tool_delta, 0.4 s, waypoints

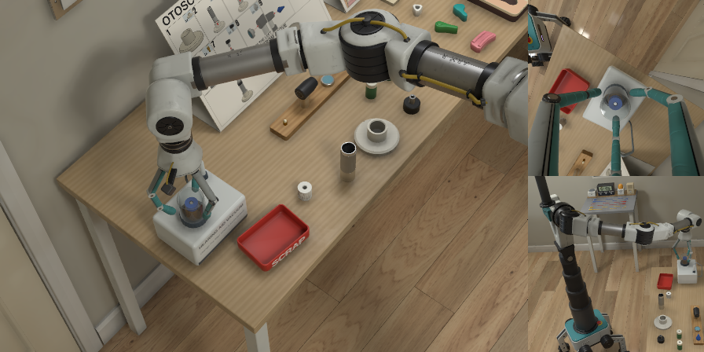R -227 1436 945, 0 100 0, -77 0 64, 63, tips 0 -39 199, 32 19 199, -33 19 199. Base. Camera 2350, -5 82 57, 100 6 0

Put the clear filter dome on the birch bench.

R499499500500500618501t500501501i502500501m500500500 B501500500
